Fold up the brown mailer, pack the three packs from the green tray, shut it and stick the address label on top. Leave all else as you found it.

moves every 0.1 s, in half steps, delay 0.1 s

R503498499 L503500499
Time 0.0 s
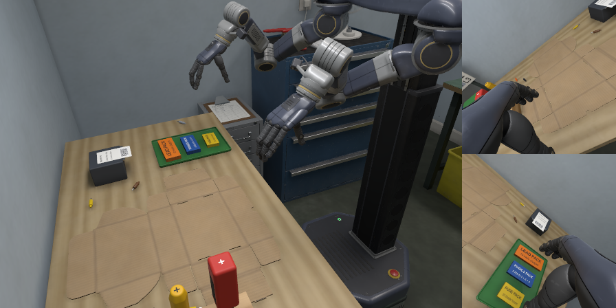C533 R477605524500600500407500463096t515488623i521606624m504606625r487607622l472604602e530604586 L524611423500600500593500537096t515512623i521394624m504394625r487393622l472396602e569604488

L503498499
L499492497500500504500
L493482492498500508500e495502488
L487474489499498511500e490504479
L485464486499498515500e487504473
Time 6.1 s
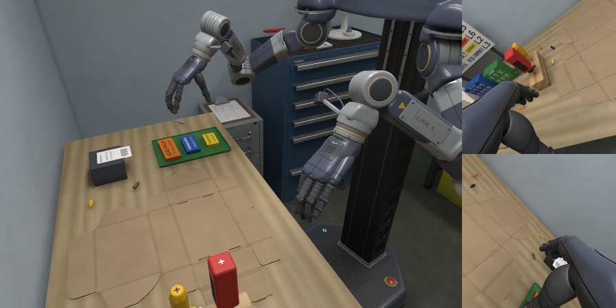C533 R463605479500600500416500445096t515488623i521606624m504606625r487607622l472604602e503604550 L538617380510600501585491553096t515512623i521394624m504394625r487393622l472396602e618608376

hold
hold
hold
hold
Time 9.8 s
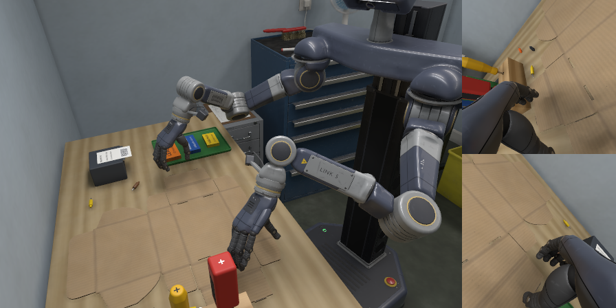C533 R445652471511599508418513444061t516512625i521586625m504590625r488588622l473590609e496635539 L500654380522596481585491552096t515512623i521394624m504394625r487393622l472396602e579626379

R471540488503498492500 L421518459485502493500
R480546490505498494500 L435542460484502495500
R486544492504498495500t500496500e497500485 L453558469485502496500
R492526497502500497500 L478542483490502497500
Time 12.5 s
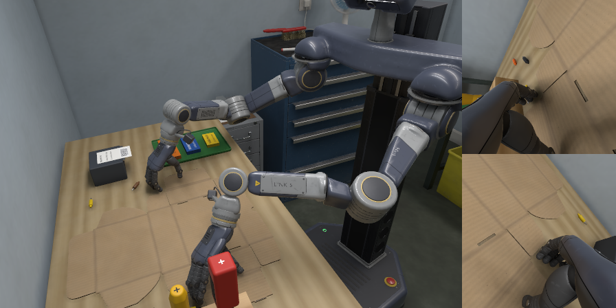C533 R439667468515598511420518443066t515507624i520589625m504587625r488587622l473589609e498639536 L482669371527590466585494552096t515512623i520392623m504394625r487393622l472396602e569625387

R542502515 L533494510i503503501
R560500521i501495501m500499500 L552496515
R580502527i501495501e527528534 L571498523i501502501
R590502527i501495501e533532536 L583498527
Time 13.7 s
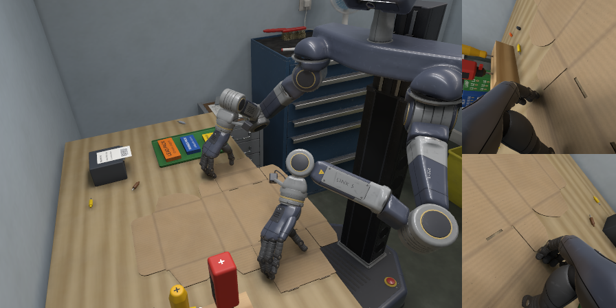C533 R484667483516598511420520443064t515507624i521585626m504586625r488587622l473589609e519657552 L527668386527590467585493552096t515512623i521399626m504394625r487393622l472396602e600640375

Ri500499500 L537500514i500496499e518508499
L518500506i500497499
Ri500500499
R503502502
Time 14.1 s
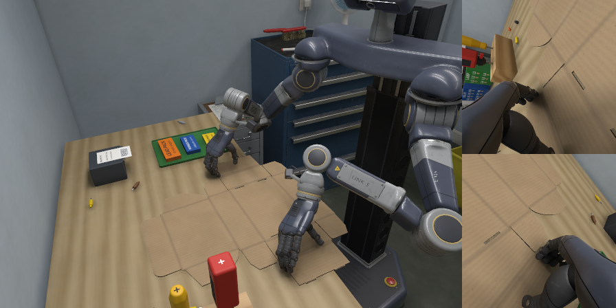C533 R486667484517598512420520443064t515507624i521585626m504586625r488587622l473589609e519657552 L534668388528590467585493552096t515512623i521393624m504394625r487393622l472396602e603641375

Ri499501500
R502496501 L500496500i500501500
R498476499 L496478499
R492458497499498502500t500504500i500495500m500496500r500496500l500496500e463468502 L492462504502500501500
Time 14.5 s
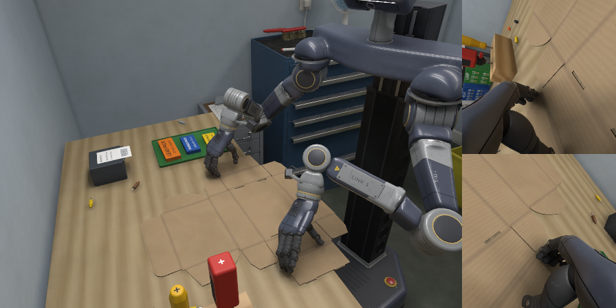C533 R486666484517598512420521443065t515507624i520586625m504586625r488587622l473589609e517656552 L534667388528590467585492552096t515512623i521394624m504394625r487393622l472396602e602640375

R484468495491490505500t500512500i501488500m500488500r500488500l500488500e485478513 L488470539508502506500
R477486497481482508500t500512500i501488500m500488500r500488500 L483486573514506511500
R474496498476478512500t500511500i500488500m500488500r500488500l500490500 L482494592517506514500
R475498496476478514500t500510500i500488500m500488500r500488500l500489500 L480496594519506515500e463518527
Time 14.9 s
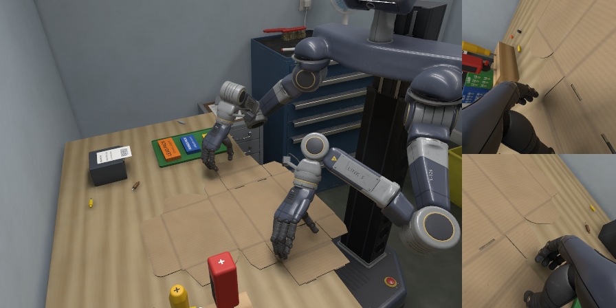C533 R481661482512599504425512434043t515517624i521575625m504575625r488576622l473577609e519655555 L530662399522594473587494549096t515512623i521394624m504394625r487393622l472396602e595642378

R474498495477478513500t500509500i500488500m500488500r500488500l500489500 L482496592519506515500e463514527
R474498495477478513500t500510500i500490500m500489500r500489500l500489500 L481496589519506515500e464516530
R474498495476478512500t500510500m500495500r500494500l500495500 L481498589520506513500e466518534
R472500496476478512500t500503499i500497499m500499499r500496500l500496500 L482502588520506513500e473520535
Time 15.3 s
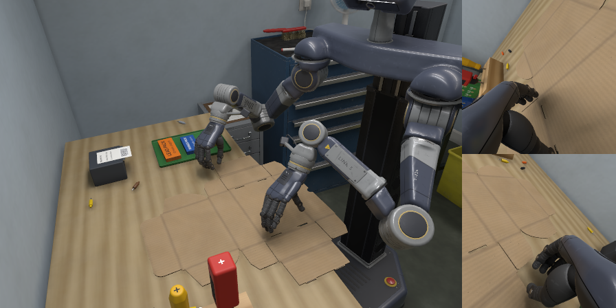C533 R475661480503599488438492422019t515528625i521562626m504562625r488562622l473565609e526660557 L524662420511599487589497545096t515512623i521394624m504394625r487393622l472396602e586645385

R472500496476478514500t501515495i499490497m500495498 L485520577519506515500e494528531
R474500495476478514500t500502499i500499500m500499500 L489538563517506514500e514536524
R473498492477478513500t501514496i500493498m500496499 L496540535511504509500
R472500493477478513500t502521491i500490496m500495498 L501532508502502507500
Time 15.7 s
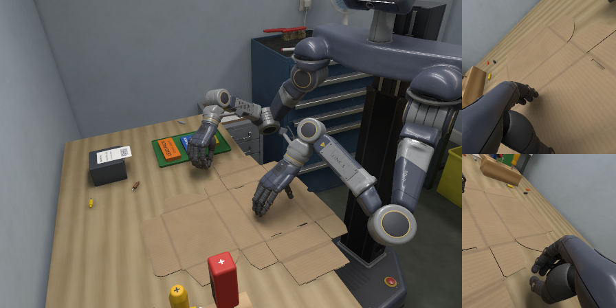C533 R468661479498595470453472416005t516538622i521556624m504559624r488560622l472562609e530662556 L521667436501600499592500540096t515512623i521394624m504394625r487393622l472396602e587651391

R472502493477478513500t499496502i500503501m500501501 L506514499493500515500
R471502492476478512500t500492503i500504501m500502501 L509506502490500523500
R469502491476476512500t500489504i500505501m500504502 L510502503488500529500
R471502492477478513500i500503501 L513502503485500532500e535510491
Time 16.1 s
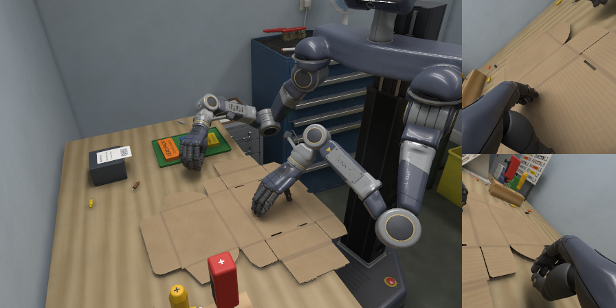C533 R461661476496588452471453416005t515538623i521557625m504559625r488560622l473562609e528663554 L521668436487599495591514540096t515513623i521394624m504394625r487393622l472396602e593654390

R471500492477478513500 L513502503484500533500e534506489
R469500491476478514500 L513502503484500533500e533506487
R467502490476478514500 L512504501484500533500t501498500e530502488
R471504485479478511500 L510504503485500532500
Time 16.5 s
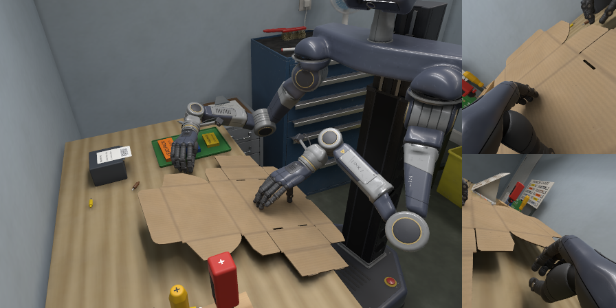C533 R454661474498577437491437423010t515535624i521560626m504560625r488560622l473562609e522660550 L522666437463592484584540537096t515513623i521394624m504393625r487393622l472396602e598655388

R487516455481478508500 L507506501491500521500t501499501
R507528419485478503500
R519524404490480500500
R527516404491482498500e476492456
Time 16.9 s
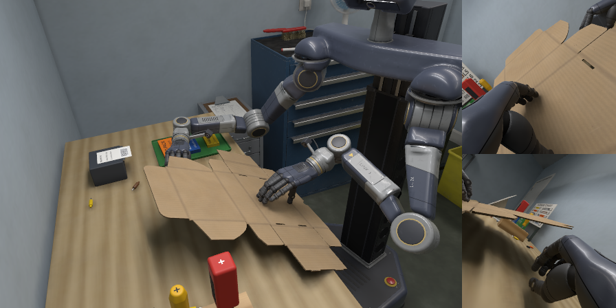C533 R453665461507568427506427432010t515535624i521560626m504560625r488560622l473562609e514658540 L523665438453586480579551535096t514512623i521394624m504393625r487393622l472396602e600655388

R531510408493484499500e481494460 Lm501502501
R534506407494486501500e484496455 Lt502499500
R538500408497488500500e487494455
R537500417500490500500
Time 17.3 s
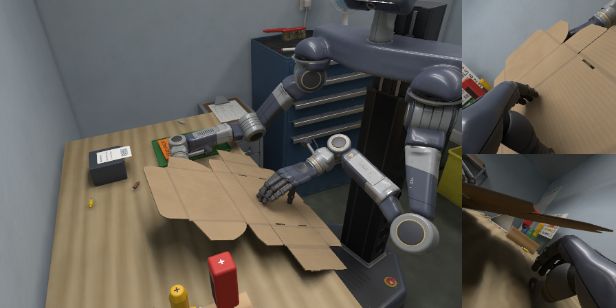C533 R460666440516564425514423437010t515535624i521560626m504560625r488560622l473562609e510656531 L523665438453586481579551535096t515512623i521394624m504393625r487393622l472396602e600655388

R524500450500494500500
R509498485500498500500
Lm500503500
Lt502497501
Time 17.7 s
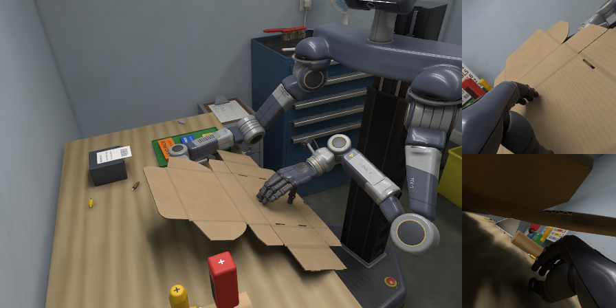C533 R465666431519565426516424438010t515535624i521560626m504560625r488560622l473562609e510656527 L523665437453586481579551535096t515513622i521394624m504393625r487393622l472396602e600655388

hold
Lt502496501
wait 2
Lt503496501
R500500500 Lm500503501
L494510495499500494500
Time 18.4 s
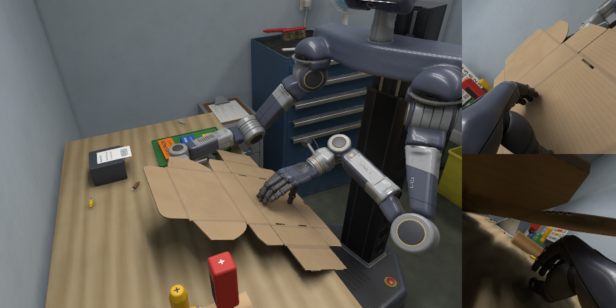C533 R465666431519564426516424438010t515535624i521560626m504560625r488560622l473562609e510656527 L524665438453586481579551535096t515512623i521394624m504393625r487393622l472396602e600655388

L488514493505498481500
L486516492509498472500m500503501
L486518492512498469500
R503492502500494500500 L486518492512498469500e478496506
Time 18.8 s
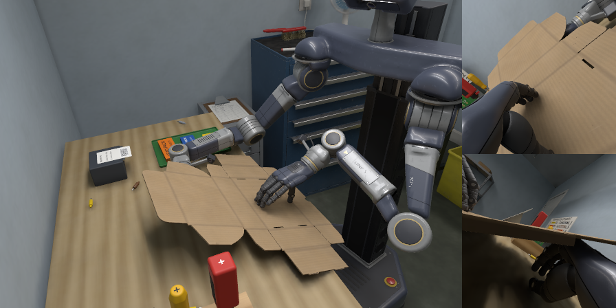C533 R465667431519564426516424438010t515535624i521560626m504560625r488560622l473562609e510656527 L522666437471595487587532538096t515512623i521394624m504393625r487393622l472396602e597656390

R512480507498486499500 L488520493512498469500m499503501e475492503
R517470508497482500500 L489522491513498467500e476492504
R519470508497480500500 L491522493514500465500e475494506
R530462511500478500500 L494520495511500473500m499502501e482496504
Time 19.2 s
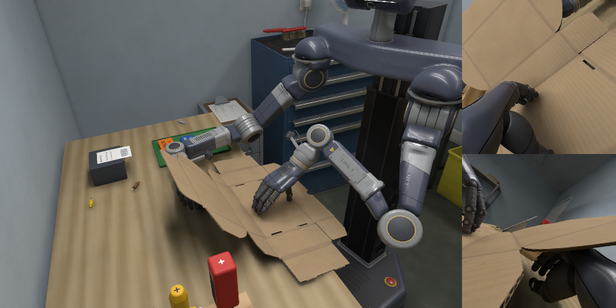C533 R468662433529563428523422442010t515535624i521560626m504560625r488560622l473562609e507652526 L521668437494600497592506539096t515512623i521394624m504394625r487393622l472396602e590654391

R548452520500476500500
R562446528500476500500
R571452532500478500500 Lt500499500m499500502
R578464533500484500500e524522534 Lt500499500m499499502
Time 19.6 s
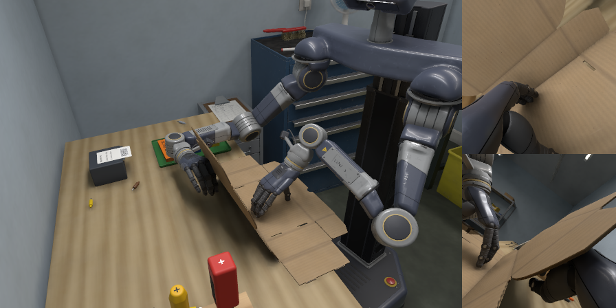C533 R481651439541563434533422447010t515535624i521560626m504560625r488560622l473562609e507653529 L520669436498600499592503539096t517509623i521394624m504395625r487393622l472396602e589653391

R584478535e542536543
R546494523500502500500e533526526 L502514497502498494500t500499500m500499501
R472512496500508500500
R432522480500510500500 Lt500499500m500499500
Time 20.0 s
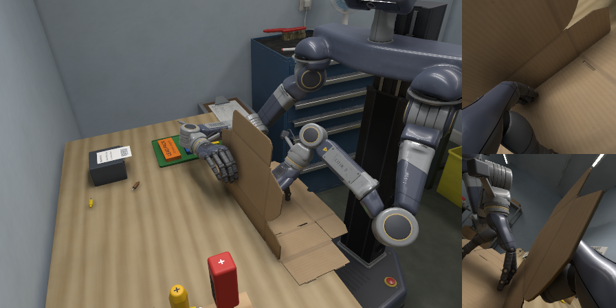C533 R488649443541563434533422447010t515535624i521560626m504560625r488560622l473562609e512657534 L520669437497600499592503540096t516509623i521394624m504395626r487393622l472396602e589653392

R438526482500510500500 Lt500498500m500499500
R451522488500510500500 Lm499498501
R455522490500510500500
R447528489500514500500 L502514497t499498501m499497501
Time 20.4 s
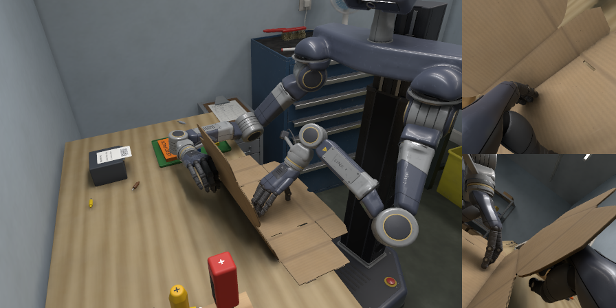C533 R476655440537563431529422444010t515535624i521560626m504560625r488560622l473562609e508654530 L520669437498600499592503540096t516509623i521394624m504395625r487393622l472396602e589653392

R437538489500522503500
R433548491500528503500e496496495 L508504483502502494500
R437550494500532500500 L519482459501506496500
R455536496500526500500 L529472434500508497500t499500500
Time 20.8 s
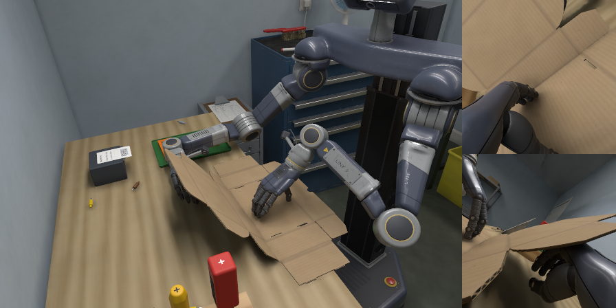C533 R460665437523563425517422440010t515535624i521560626m504560625r488560622l473562609e507653528 L522667433499600499592501538096t516507624i521394624m504392626r487393622l472396602e592653389

R484514501 L539480424501508498500t499504499m500501499
R502502501 L541494421500508500500t500505499m501502499e588506472
L540500420499510502500e594504477
L537502420500510500500t500502500e593506489
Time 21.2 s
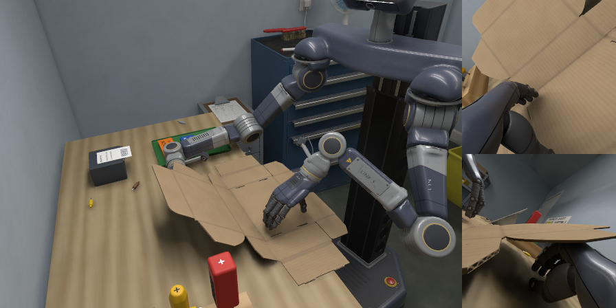C533 R458667437519563424515422439010t515535624i521560626m504560625r488560622l473562609e508654528 L530665415498600499595502531096t515512623i521394624m504394625r487393622l472396602e610654383

L537502420500508500500e590504499
R502498501 L537502420499508502500e584502502
L540502420499508502500
L540504420500510500500
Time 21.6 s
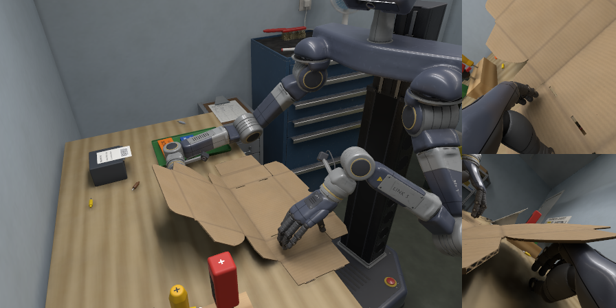C533 R458667437519563424515422439010t515535624i521560626m504560625r488560622l473562609e508654528 L538666397498600499597503525096t515512623i521394624m504394625r487393622l472396602e629655384

L537504420500510500500
L528502438499506502500
L515500471
hold
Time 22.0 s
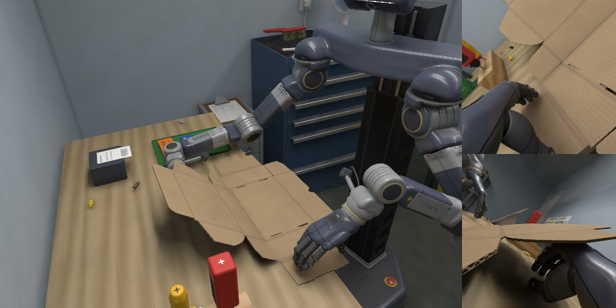C533 R458667437519563424515422439010t515535624i521560626m504560625r488560622l473562609e508654528 L544666385497600499598503520096t515512623i521394624m504394625r487393622l472396602e639655387

hold
hold
hold
hold
L500498503
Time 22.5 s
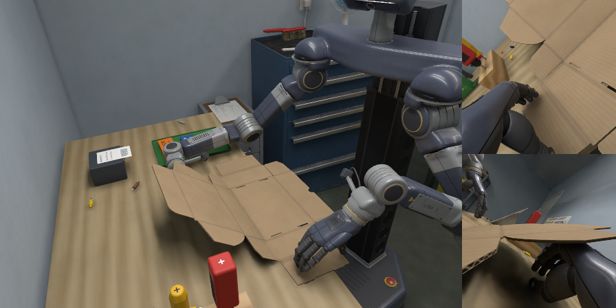C533 R458667437519563424515422439010t515535624i521560626m504560625r488560622l473562609e508654528 L544666385497600499598503520096t515512623i521394624m504394625r487393622l472396602e639655387

hold
hold
hold
R508498506500504500500 L502522501500502500500
R515494509500508500500 L499540502500504500500e511512519
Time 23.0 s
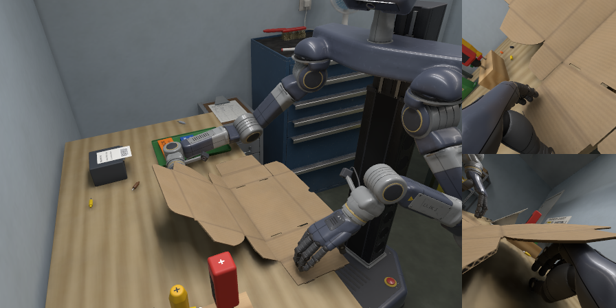C533 R458667437518563424514422439010t515535624i521560626m504560625r488560622l473562609e509655529 L544666385497600499598503520096t515512623i521394624m504394625r487393622l472396602e639656388

R534476501 L500528503500504500500
R550460491500500500500 L503522502
R560454488 Lt501498501
R566450493502498501500e527520524 Lm501500501
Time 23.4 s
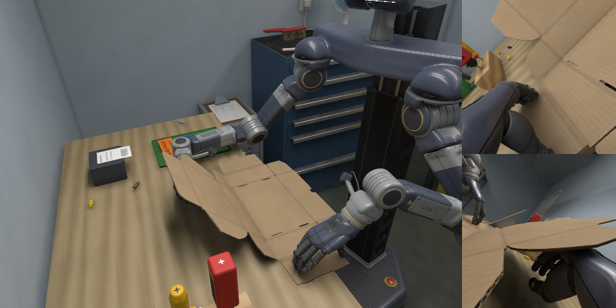C533 R467661437516563424513422438010t515535624i521560626m504560625r488560622l473562609e515660533 L543669385496600498598504518096t514514622i521394624m503394624r487393622l472396602e640655388

R572448502504498501500e526516528 Lt502497501
R573448511507498501500e526514528 Lt502496502m501499502
R573442514512500504500e518506526
R572434515516500505500e502496527 Lt502495502
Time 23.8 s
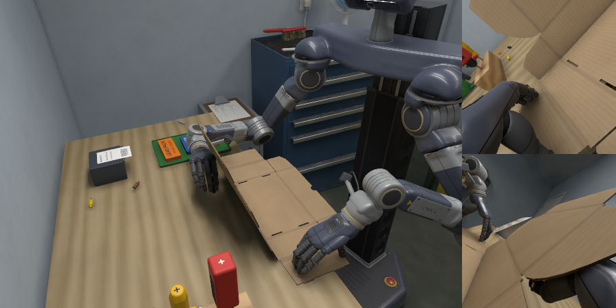C533 R482650439516566427514425435010t515535624i521560626m504560625r488560622l473562609e521663539 L543669385496600498598504518096t514514622i521394624m504394625r487393622l472396602e640655388

R569428518522500504500e482480529
R568428523525500504500e467466530 Lt503495502
R576438526528500507500 Lm498499501
R580454527529500505500t500499501 Lt505494502
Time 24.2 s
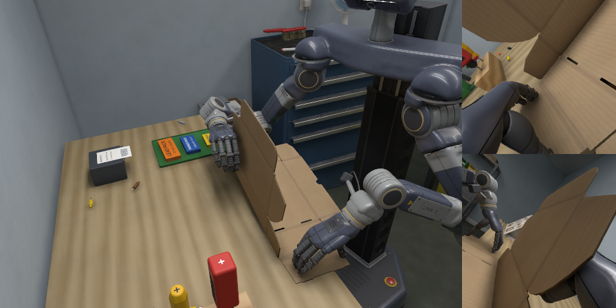C533 R497635444513578439517438423010t515534624i521560626m504560625r488560622l473562609e515657546 L544669385496600498598505518096t513514622i521394624m506394625r487393622l472396602e640656388

R571478523525500504500 Lm497498501
R559496518518500504500 Lt506493502
R552504518516500502500e493484515 L501522498m497499501
R551508517516500502500e491482515 Lt507493502m496499501
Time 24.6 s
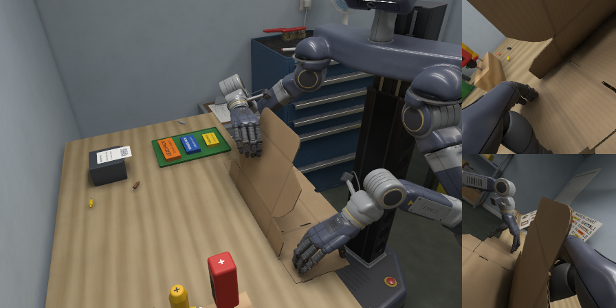C533 R512631450510588454519453414011t514534625i521560626m504560625r488560622l473562609e511652549 L544669385496600498598505517096t513514622i521394624m506394625r487393622l472396602e640656388

R547516514516500502500t502500500 Lt507493503
R546524513516498502500 Lt507492503
R545526514516498502500 Lm496499501
R545528514516500502500 Lt508492503
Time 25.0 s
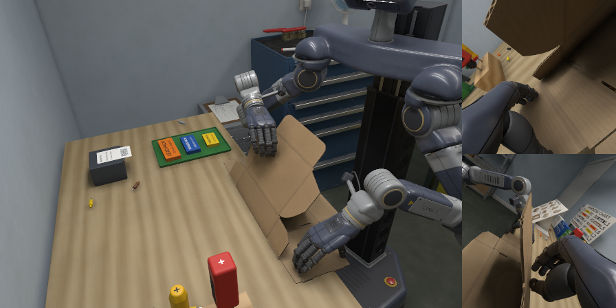C533 R522635454508593465520464409010t514535625i521560626m504560625r488560622l473562609e511650551 L544669385496600498598504517096t513514622i521394624m505393625r487393622l472396602e640655388

R536528513515500504500t502499500 Lm496499501
R522524517512500501500 Lt509491503
R488504529498502499500t502499500
R454482540485502496500t502498500
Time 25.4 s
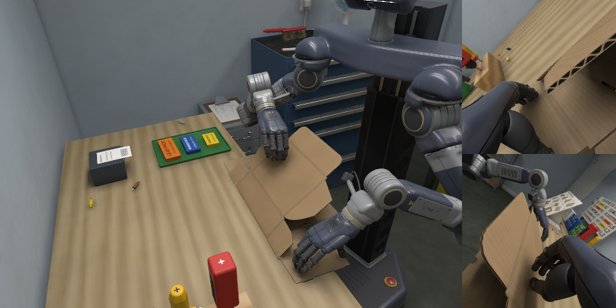C533 R529640459506596473521472406009t515536624i521560626m504560625r488560622l473562609e514652554 L544669385496600498599504516096t514513623i521394624m504393626r487393622l472396602e640655388

R431470543478504496500e553524536 Lt509491503
R419466539474508495500t501498500e545518527 Lm496501501
R413470536474508495500
R411478542475508496500t500493501i500505500m500505501r500505500l500505500 Lt509491503
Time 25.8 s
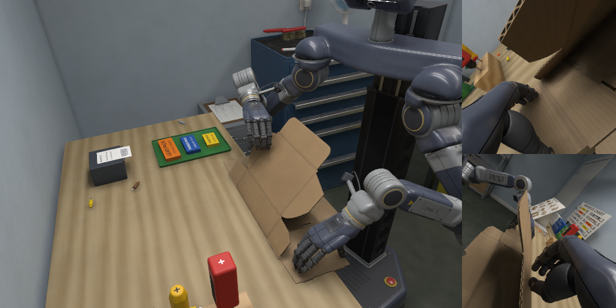C533 R513633468507589456515455412010t516534624i521560626m504560625r488560622l473562609e524657560 L544669385496600498599504516096t514513623i521394624m504392626r487393622l472396602e640655388

R416488556477510497500t500483500i500513500m500513500r500510500l500512500 Lt510491503
R425498571477512497500t500472499i500521500m500518500r500515500l500517500
R440510583478512498500t500464497i500525500m500522500r500521500l500521500e552524505 Lm497502500
R457516581483512499500t499470498i500527499m500525500r500525501l499522497 L501516498
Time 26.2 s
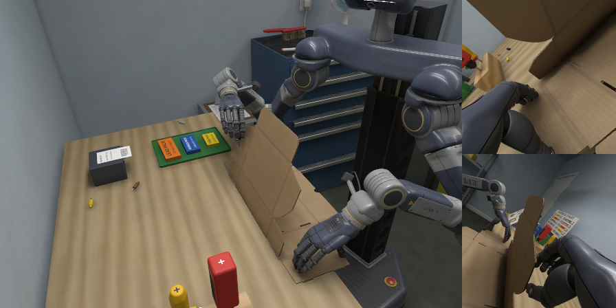C533 R495631481505579439507439421045t516515624i521576626m504574625r488572622l472576610e534662560 L544669385496600498599504516096t514513623i521394624m503393626r487393622l472396602e640655388

R478510551t499478499i500528498m500526501r500527501l500521494 L501488498t510491503
Rt501490500i500518498m500521499r500523499l501513495 L500458500
Rt500496500i500507499l501509496 L500460500t501499500m501501500
R503500500i500501500m500505499l500505497 L503482502t493506498m502500500
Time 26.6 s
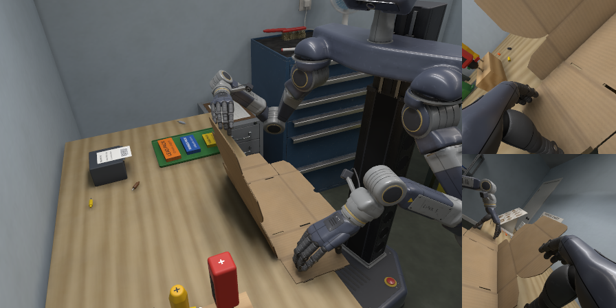C533 R490633490503575434504434425096t516487623i521605624m504603626r487603623l472600605e537664560 L543664385497600499598503518095t524505625i521394624m501394626r487393622l472396602e637652384

R503500502500500500500i500502499l499504498 Lt492507498m503499500
Rr500501500 Lt494506498m502499500
Rt500501500 Lt497503499
hold
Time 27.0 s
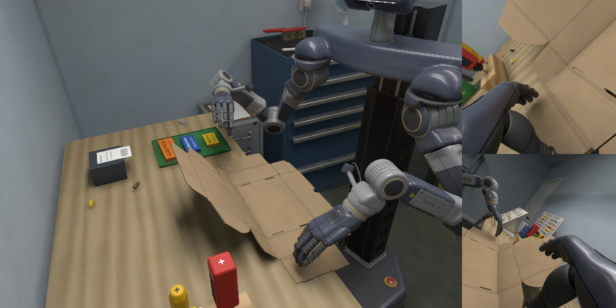C533 R491633490503575434504434425096t515487623i521606624m504606625r487607622l472604602e537664560 L544663385497600499598503518096t516511623i521394624m504394626r487393622l472396602e637652384

L501500498
R503500500
L501500498
hold
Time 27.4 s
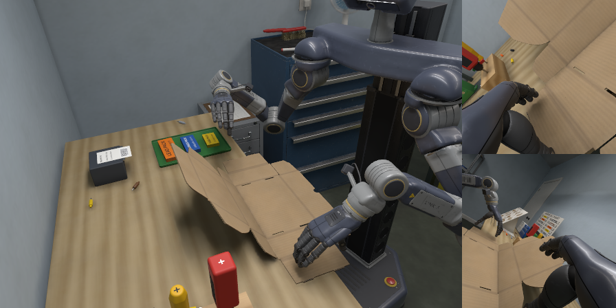C533 R491633490503576435504434425096t515488623i521606624m504606625r487607622l472605602e537664560 L544663385497600499598503518096t515512623i521394624m504394626r487393622l472396602e637652384

hold
hold
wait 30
B498501498
B491506491
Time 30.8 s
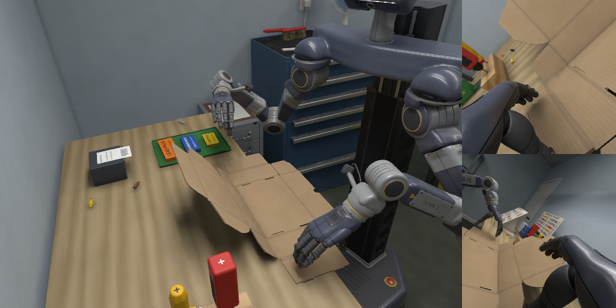C533 R491633490503576435503434425096t515488623i521606624m504606625r487607622l472605602e538664561 L544663385497600499598503518096t515512623i521394624m504394626r487393622l472396602e638652384

B479514480
B467522469
B458528461
B454532456
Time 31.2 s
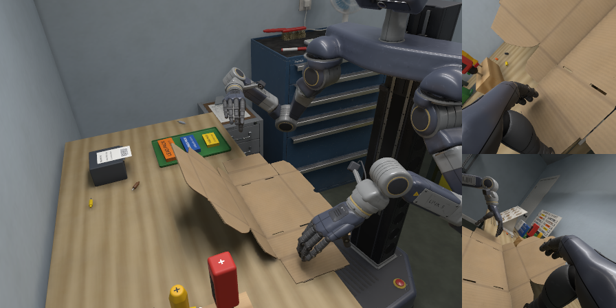C533 R507633500497575434497434425096t515488623i521606624m504606625r487607622l472605602e560664566 L550663391497600499600503509096t515512623i521394624m504394625r487393622l472396602e644652382

B454532455
B457530458
B463525464
B472519472
